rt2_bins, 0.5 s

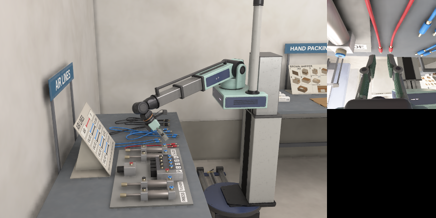R 526 405 889, -59 -9 -80, 15 -99 0, 25. Base. Camera 629 2213 1591, -5 -96 -28, -100 6 -1

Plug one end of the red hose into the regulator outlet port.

0 125 128 122 128 130 128 187 128 128 128
